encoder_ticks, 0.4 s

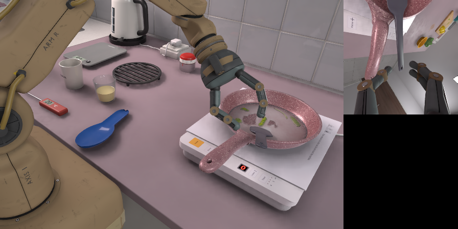R joints 7 39 82 -79 90 51, 379 -213 182, -19 -75 -63, 53 -62 58, 33, tips 0 -24 122, 10 23 123, -10 23 123. Torso joints 513. Camera -20 -359 451, 65 52 -55, 64 -77 3
2127,2496,2983,1151,3069,2630,33,0,-24,122,10,23,123,-10,23,123,513

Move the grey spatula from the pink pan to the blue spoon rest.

2178,2521,3002,1154,2994,2664,30,0,-22,122,10,20,123,-10,20,123,513
